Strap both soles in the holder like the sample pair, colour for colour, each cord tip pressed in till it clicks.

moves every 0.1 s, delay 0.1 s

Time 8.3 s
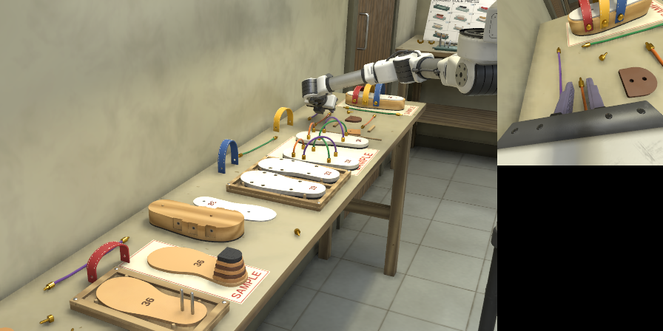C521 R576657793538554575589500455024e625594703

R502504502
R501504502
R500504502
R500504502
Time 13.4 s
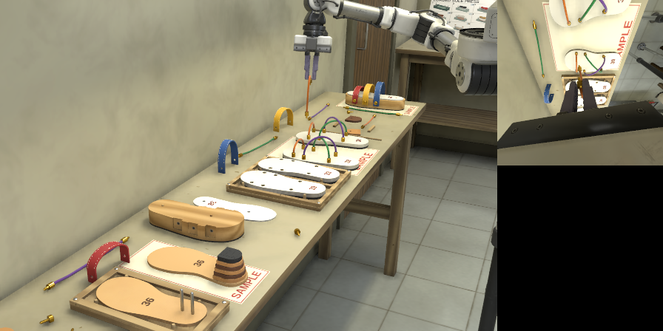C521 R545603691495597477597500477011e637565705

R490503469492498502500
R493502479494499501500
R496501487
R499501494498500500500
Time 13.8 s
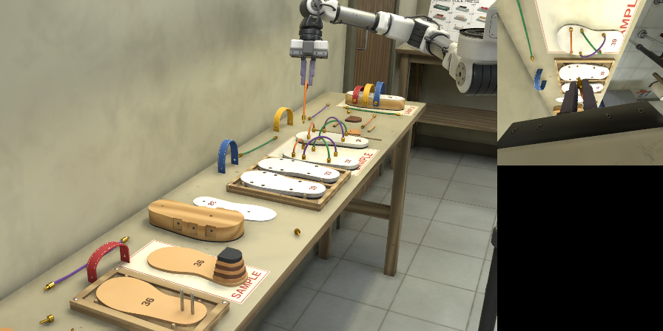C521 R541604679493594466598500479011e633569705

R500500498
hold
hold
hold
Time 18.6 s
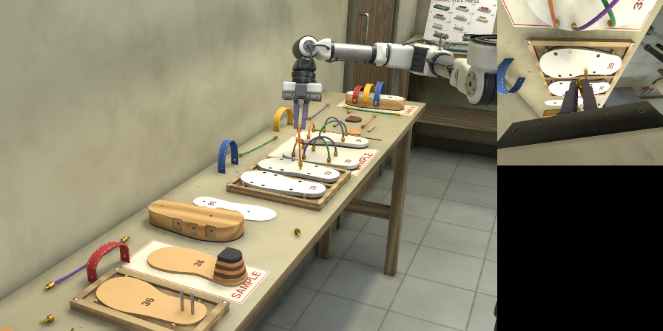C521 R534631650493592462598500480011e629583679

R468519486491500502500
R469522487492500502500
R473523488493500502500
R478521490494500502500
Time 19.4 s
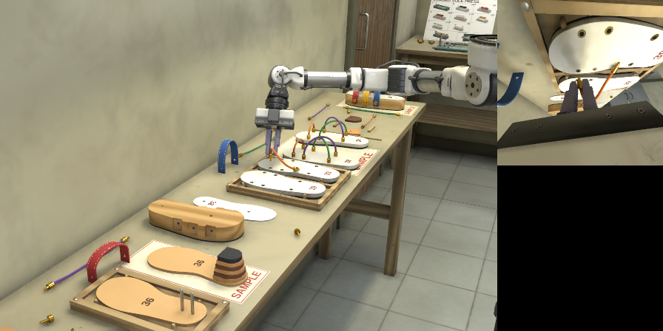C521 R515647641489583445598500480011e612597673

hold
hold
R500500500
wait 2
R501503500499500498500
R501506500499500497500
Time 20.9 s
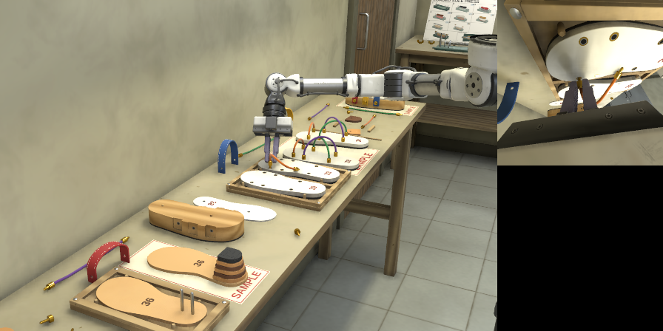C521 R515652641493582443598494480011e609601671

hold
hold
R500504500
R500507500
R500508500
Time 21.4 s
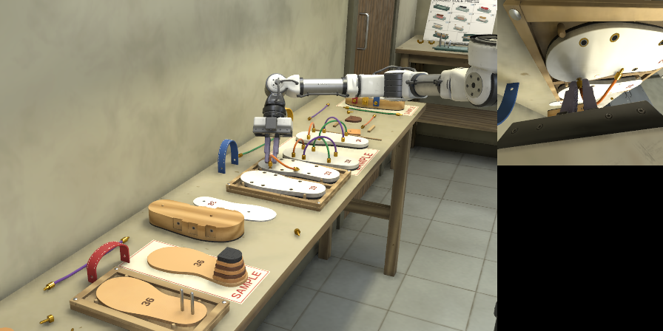C521 R515653641493582443598494480011e609601671

R500508500
R500509500
R500510501
hold
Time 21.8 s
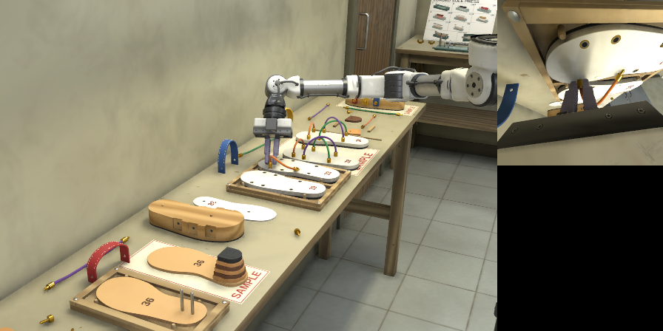C521 R515654640493582443598495480011e609602671

hold
hold
hold
R500503501
R500501501502501499510
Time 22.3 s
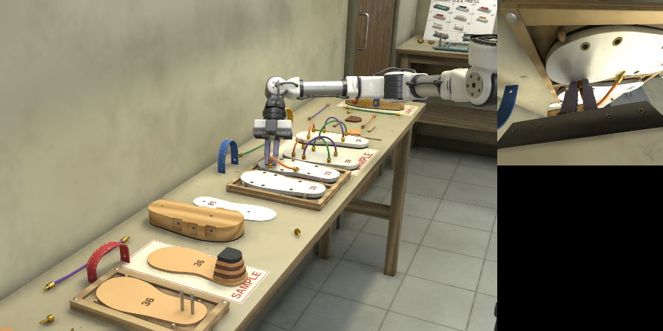C521 R515654640493582443598495480011e609602670

R500500501
R500500501501500500500
hold
hold
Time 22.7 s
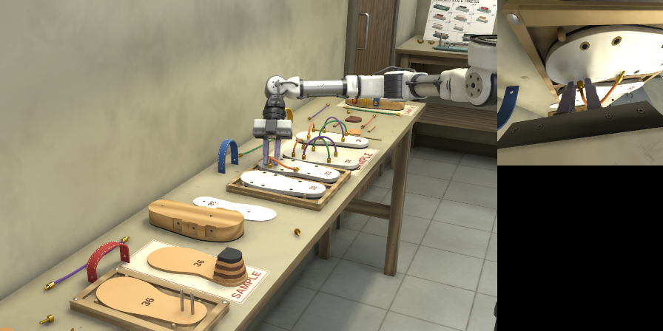C521 R515654641493582444598494480021e609601671

R500498501
R500495503
R501490506
R502486508501500500500
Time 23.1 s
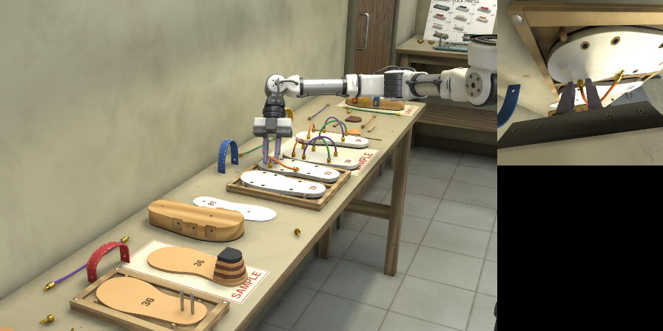C521 R515653642493583444598494480021e609601671

R504484508505502499500
R505483506509503498500
R507485501514504497500
R508488496520506495511
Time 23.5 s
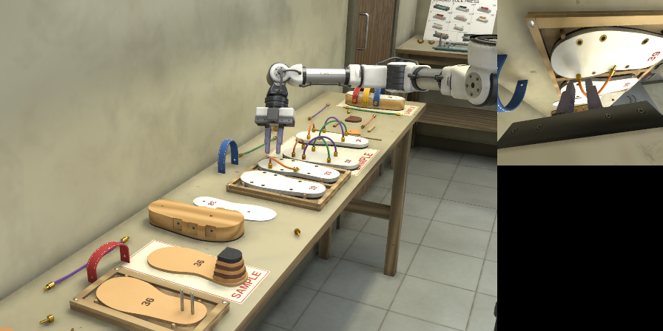C521 R516646645493588453597495476021e611595673

R510493492524507493500
R511496489527508492500
R511498487528509491500
R511499486527509489500e471468485
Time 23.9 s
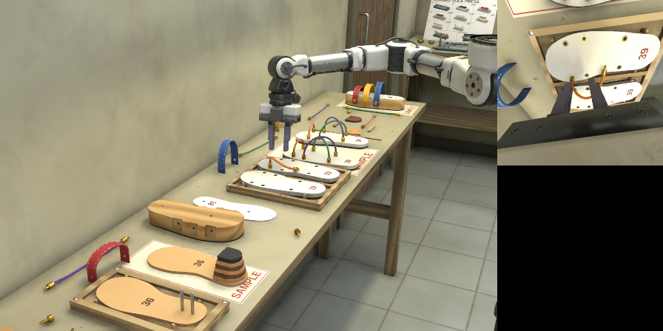C521 R521643641499599489593497464032e609580674

R511500487527509488500e462475478
R511500487527509487500
R511500486526510486500
R511500487525510486500e455478460
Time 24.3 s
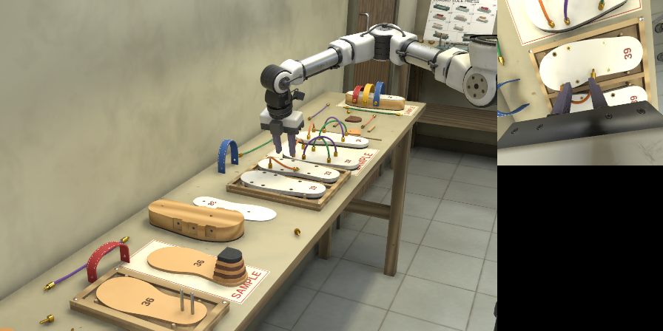C521 R526642635518594528587498451032e594568665

R511503489523509486500e458476456
R511506493520508487500e464488460
R509509496515506489500e474498469
R507511499510504492500e481501476
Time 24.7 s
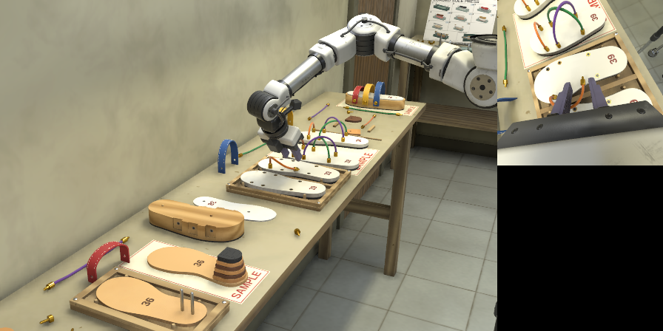C521 R531644632540575553580500439032e577560647

R504510501506503496500e489502486
R503508503503501498500
hold
hold
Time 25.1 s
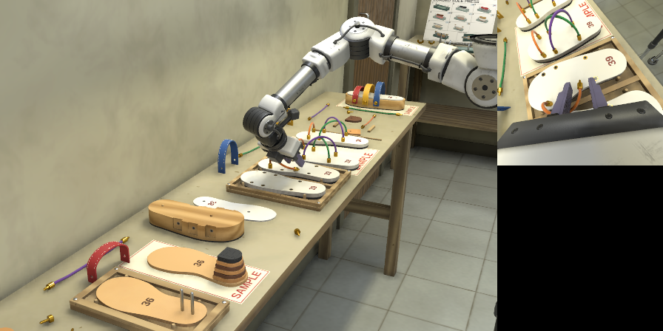C521 R532648632546567558578501437032e571561640

hold
R500502500498501501492
R499504500496502503500
R499505501495502504500
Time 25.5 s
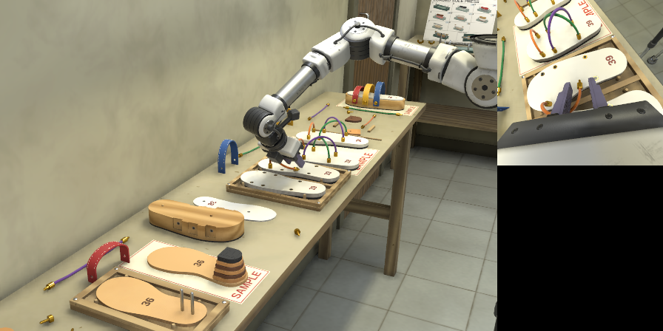C521 R532648632546569556577500436032e571562641

R500506501494502504500
R500506501494502504500
R499506501495502505500
R499505501496502504500
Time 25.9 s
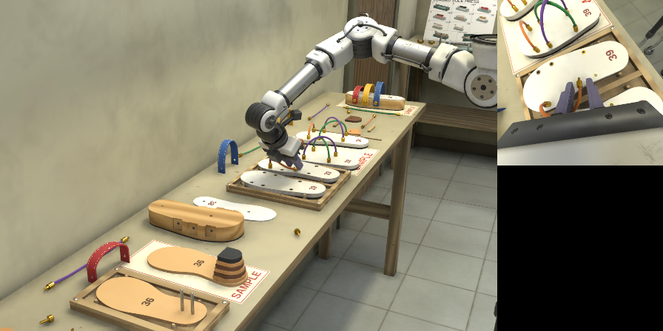C521 R532651633543576548575500434024e574562645

R500505502
R501505501
R501505501
R500504501
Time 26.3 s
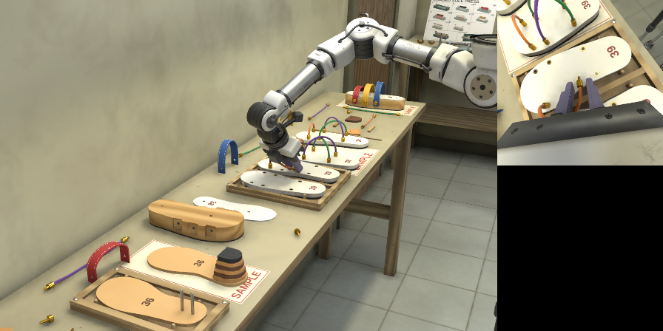C521 R532653633542579546574500433024e576562647

R500504501
R500500500
hold
hold
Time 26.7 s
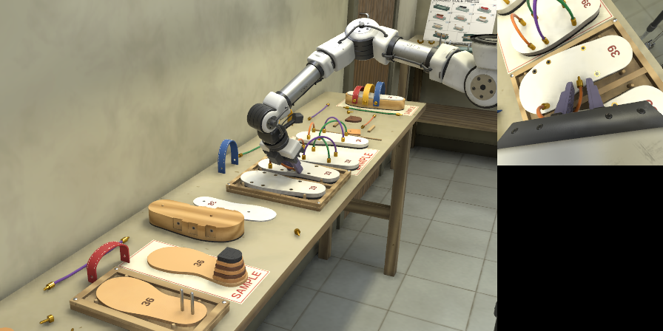C521 R532654633542578546574500433024e576563647

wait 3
R500500500500500500476
R499500500500498500500
R499500499500496500500
R499501499500497500500
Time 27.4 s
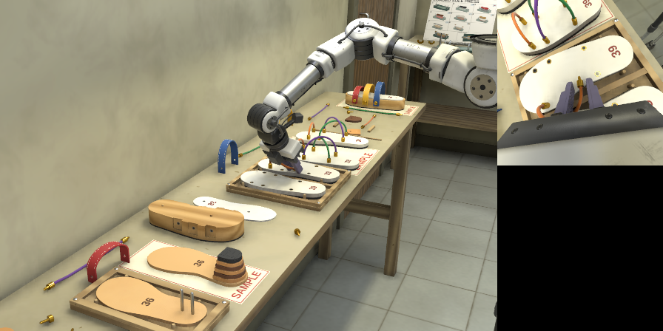C521 R532654633541579547575500434017e576563647

hold
hold
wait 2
R500497500499499501500
R500494501497499503500
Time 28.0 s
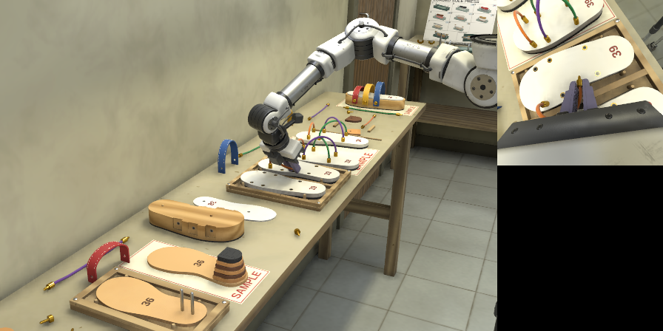C521 R532654633540578547577500436011e576563647

R499490504494500505500
R498488506491500507500
R496487509488500510500
R496487512485500513500
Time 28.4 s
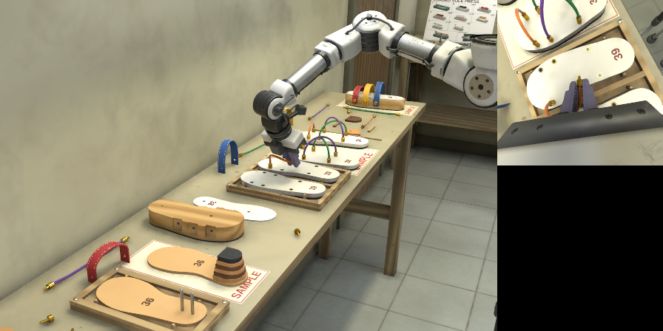C521 R531649635532586539577500437011e581559652

R495487517482500515500
R493489520479499517500
R492492522477499519500
R492495524477500519500
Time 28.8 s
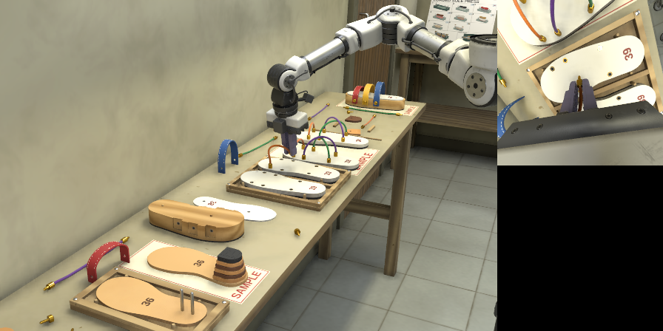C521 R528644642510599512578500437011e599556665

R492498524477500519500
R493501523478500519500
R494504521480499517500
R495506518483499515500
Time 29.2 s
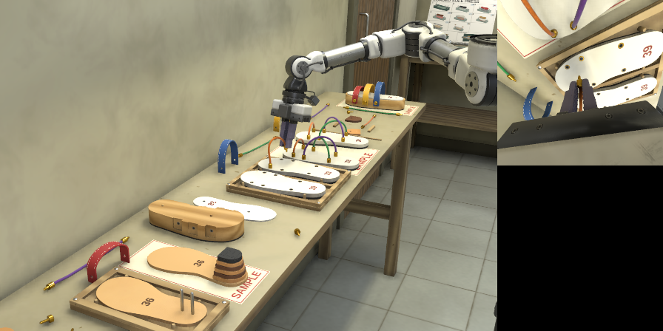C521 R525644652482596478578500437011e621568677

R497507513486500512500
R498507509489500509500
R499506506492500506500
R499506503495500504500
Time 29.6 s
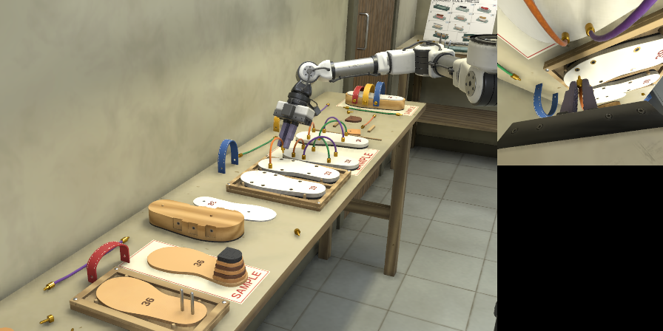C521 R524647658468586460578500438011e632583680

hold
hold
hold
hold
hold
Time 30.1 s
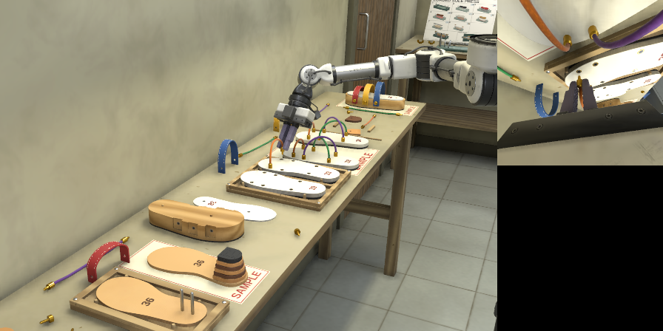C521 R524648658465583457578500438011e634587680

R500504498
R500508497501500501500
R499509498
R498507499
R499505499
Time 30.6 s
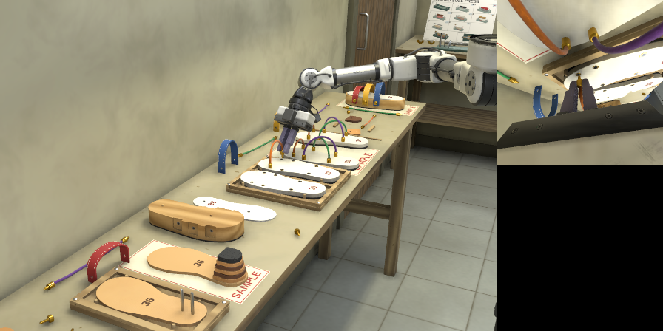C521 R523651657465584458578502438011e634588680

R500504499
hold
hold
hold
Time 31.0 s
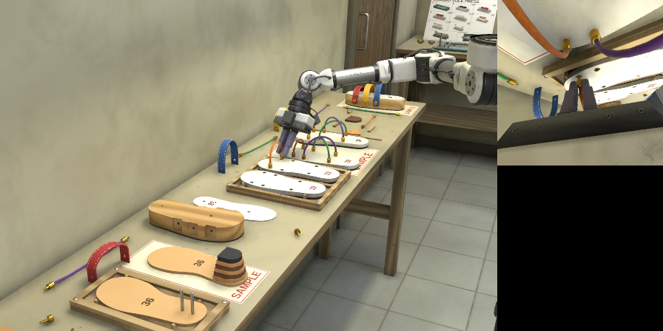C521 R523652657464583458578502438011e634589680

R500504500
R500507500
R500509500
R500509499
R500509499
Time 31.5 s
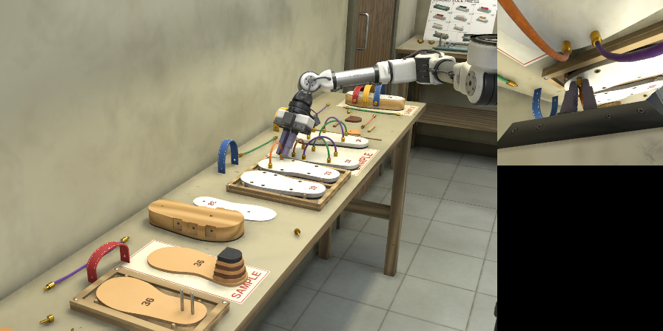C521 R523653657464583458578502438011e633590679

R500510500
hold
hold
hold
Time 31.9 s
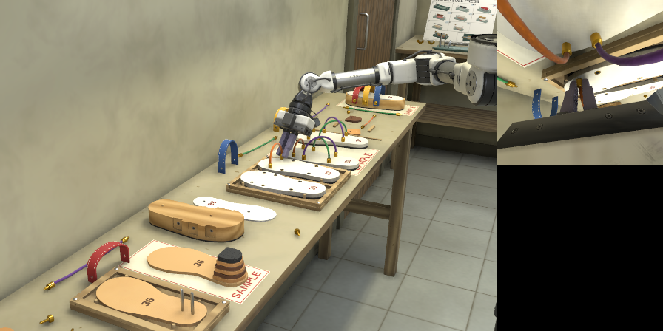C521 R523654657464583457578502438011e633590679

hold
R500503500
R500501500500500499513
hold
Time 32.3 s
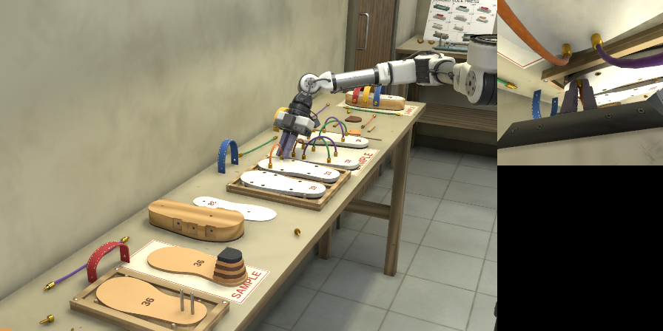C521 R523654657464583458578502438011e633590679

R500500500
hold
R500500500
hold
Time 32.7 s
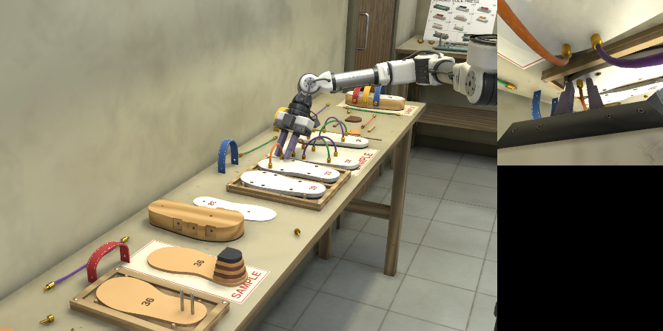C521 R523654657465583457578501438024e633590679

hold
R501497501
R502494502
R505490505
R507486507
R509480510e510494501
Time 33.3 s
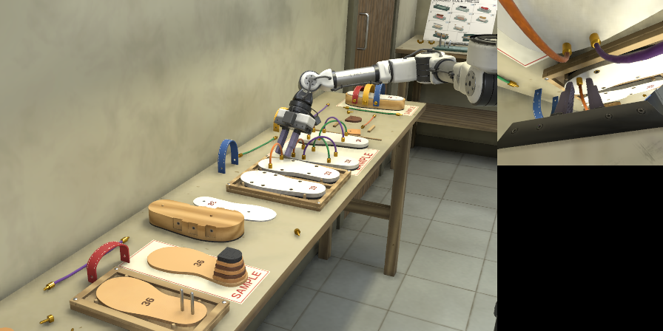C521 R524652658465583458578501438024e634589680

R510475513501500500512
R513471516502499499500
R516468519503499497500
R520469525505499495500
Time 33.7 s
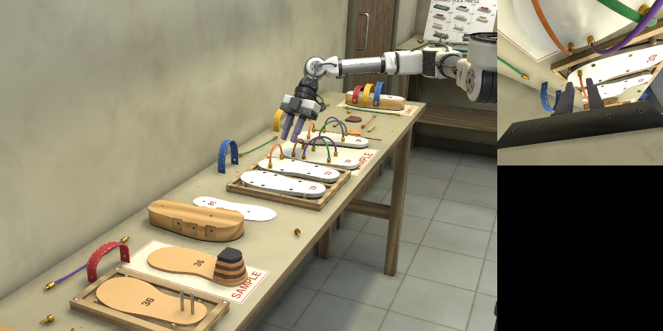C521 R529641664465584459578502438024e639584680

R524473531508499493500
R528479537511499491500
R533484543513498489500
R536491548515498488500
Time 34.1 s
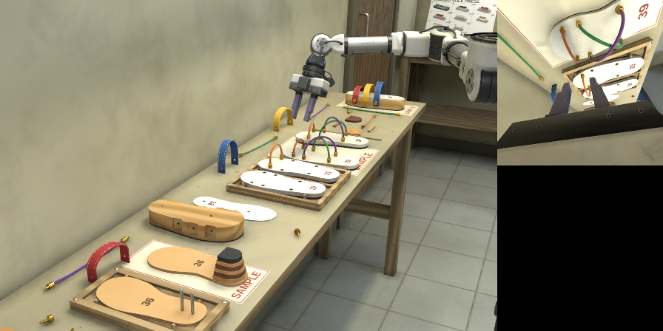C521 R539629677474591469579501439036e643571680

R538497550516498488500
R539499551517498488500e507482496
R539499552517498488500
R538499552517498488500
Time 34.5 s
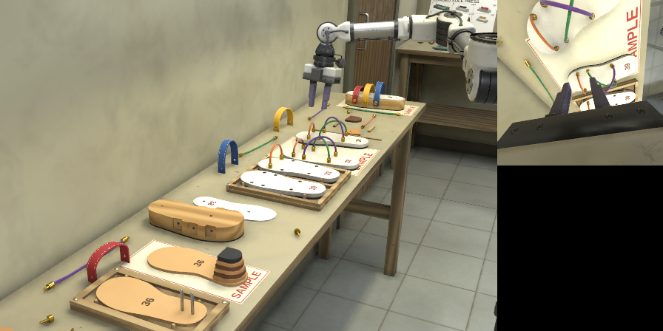C521 R555627699492599491581501442036e647561679

R538499552517498488500
R539500551517497488500
R539499551517497488500
R538499551517498488500
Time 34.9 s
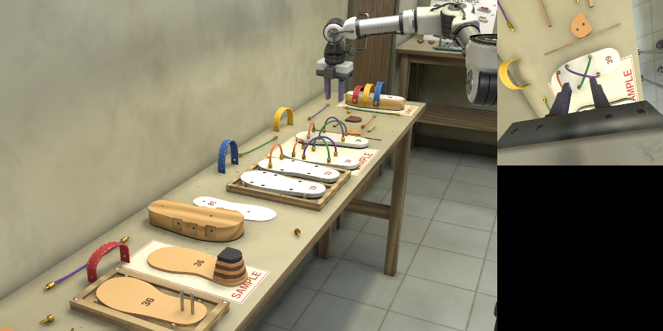C521 R572626722510598516584501445036e649554677

R538499552518498489500
R538499552518498489500
R539499551518498489500
R538501551518498490500
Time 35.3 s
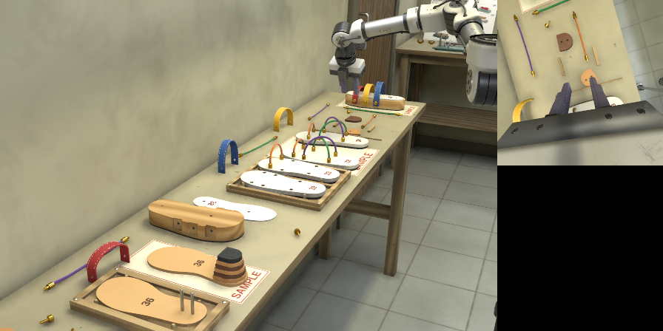C521 R589625744525588541586500448036e650551676

R537503550517497490500
R534510546516497491500
R531519542515498492500
R527530537513498493500
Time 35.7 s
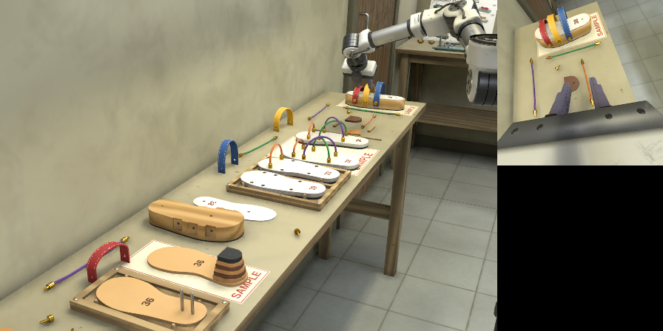C521 R605627766535570562587499451036e652554677

R522539532511498495500
R517544527509499496500
R512544523506499497500e495545505
R508539517504499499500e496542504
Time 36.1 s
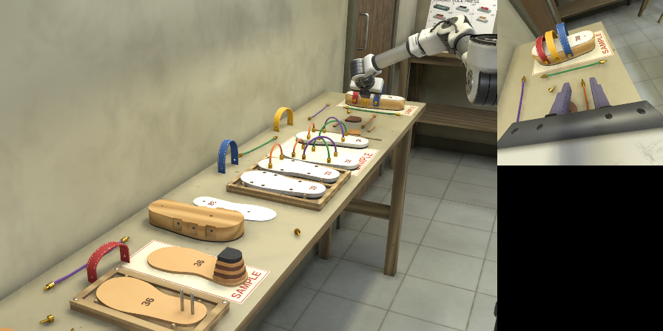C521 R616641780540556573588499453036e649567680

R506531512
R502520508
R500512504
R499505502
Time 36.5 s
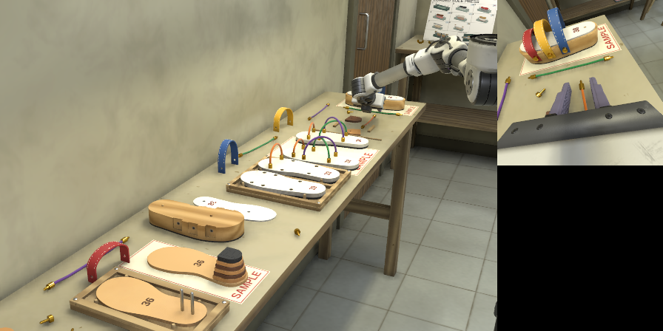C521 R619654786540553575589499454036e647581681

R500502501
hold
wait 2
R500501500500500500488
R501503500
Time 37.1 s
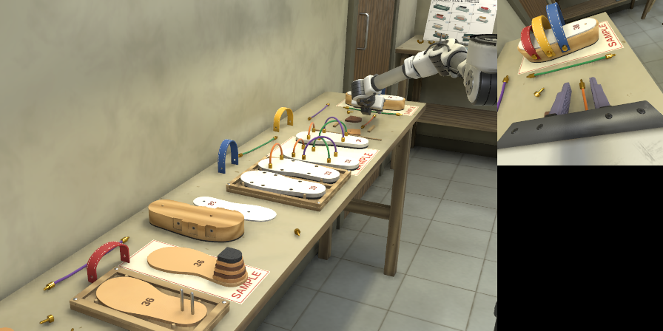C521 R619655787539553575589500454036e646582681

R501505501500499500500
R502506502
R502506501500499500500
R501505501
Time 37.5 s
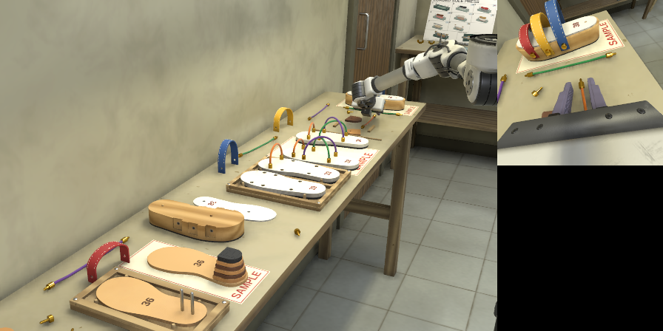C521 R619657787539553576589499455023e646583681

R501505501500499500500
R501505502
R501504502
R500504502
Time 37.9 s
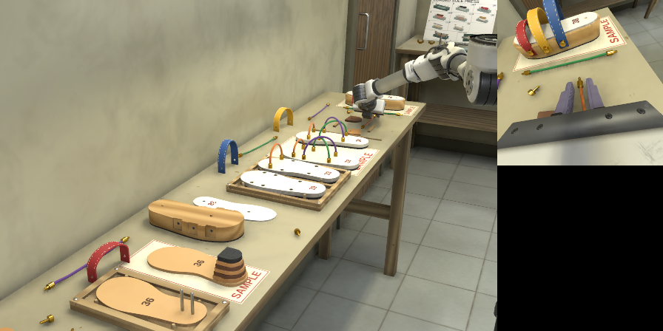C521 R620660788538553576590499456024e646585681

R500504502
R501504502
R501504502
R500500500
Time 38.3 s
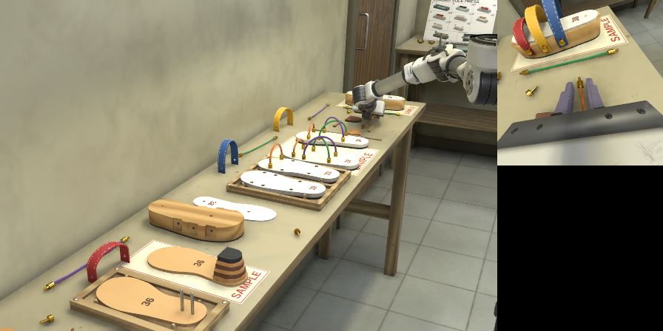C521 R620661789538553576590499456024e646586680

hold
hold
hold
hold
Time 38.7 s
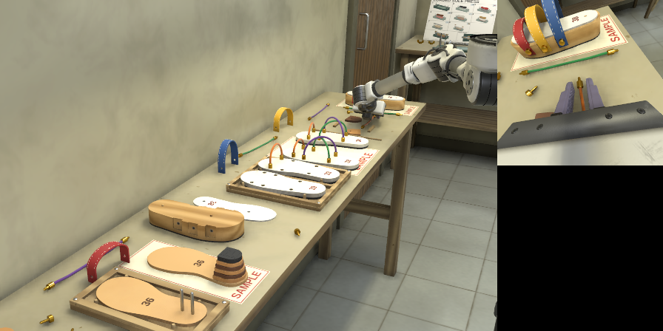C521 R620661789538553576590499456024e646586680

hold
R500500501500501501476
hold
R499501501
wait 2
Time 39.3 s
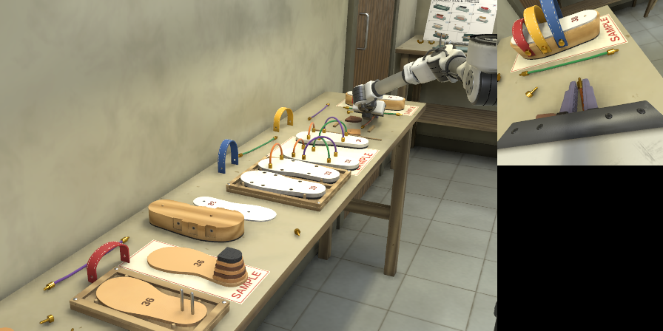C521 R620661789538553576589500455011e645586680

hold
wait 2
R499496499
R499491498
R498483495498500501500
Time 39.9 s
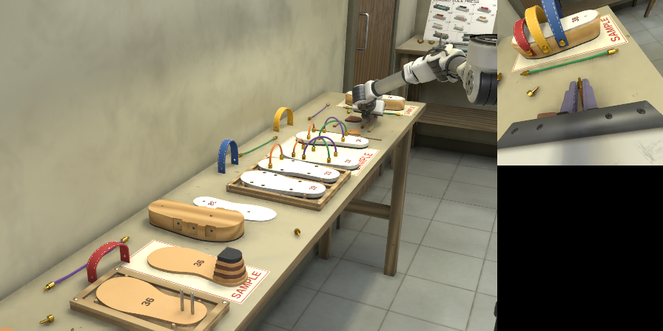C521 R620660789538553576589500455011e645586680

R497477492495500503500
R495470488491500504500
R492465485488499506500
R490458480486499507500
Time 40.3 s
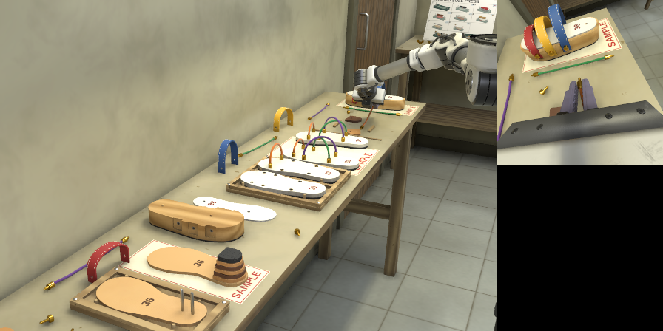C521 R618649784535562570589500455011e650577680

R488454476484499508500
R486452473483498508500
R484451472484498507500
R483451470486498506500
